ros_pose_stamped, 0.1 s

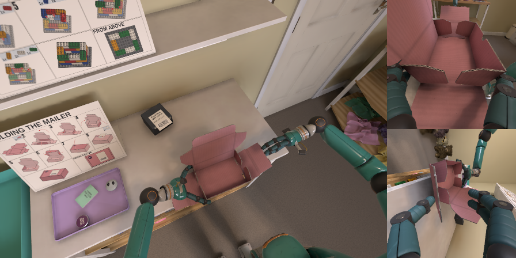R 460 -212 113, 2 94 -35, 1 35 94, 64, tips 0 -41 146, 12 40 147, -12 40 147. L 473 91 39, -2 -90 -44, -100 2 0, 126, tips 0 89 137, 12 -88 138, -12 -86 139. Base. Camera 285 199 891, 45 -19 -87, -41 -91 -1
right_pose: {position: {x: 0.4598, y: -0.2123, z: 0.1134}, orientation: {x: 0.010, y: 0.822, z: 0.570, w: 0.003}}
right_gripper: {position: 0.0638}
right_thumb: {thumb_x: 0.0000, thumb_y: -0.0412, thumb_z: 0.1457}
right_index: {index_x: 0.0115, index_y: 0.0396, index_z: 0.1467}
right_middle: {middle_x: -0.0115, middle_y: 0.0398, middle_z: 0.1470}
left_pose: {position: {x: 0.4729, y: 0.0913, z: 0.0390}, orientation: {x: 0.594, y: -0.605, z: 0.370, w: 0.379}}
left_gripper: {position: 0.1261}
left_thumb: {thumb_x: 0.0000, thumb_y: 0.0887, thumb_z: 0.1373}
left_index: {index_x: 0.0115, index_y: -0.0876, index_z: 0.1384}
left_middle: {middle_x: -0.0115, middle_y: -0.0861, middle_z: 0.1391}
base: {forward: 0.0000, left: 0.0000, turn_left: 0.000}

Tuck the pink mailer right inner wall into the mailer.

right_pose: {position: {x: 0.4608, y: -0.1805, z: 0.1220}, orientation: {x: 0.011, y: 0.821, z: 0.571, w: 0.001}}
right_gripper: {position: 0.0637}
right_index: {index_x: 0.0115, index_y: 0.0394, index_z: 0.1460}
right_middle: {middle_x: -0.0115, middle_y: 0.0392, middle_z: 0.1462}
left_pose: {position: {x: 0.4727, y: 0.0914, z: 0.0383}, orientation: {x: 0.594, y: -0.605, z: 0.370, w: 0.380}}
left_thumb: {thumb_x: 0.0000, thumb_y: 0.0873, thumb_z: 0.1380}
left_index: {index_x: 0.0115, index_y: -0.0857, index_z: 0.1385}
left_middle: {middle_x: -0.0115, middle_y: -0.0857, middle_z: 0.1391}
base: {forward: 0.0000, left: -0.0002, turn_left: 0.000}
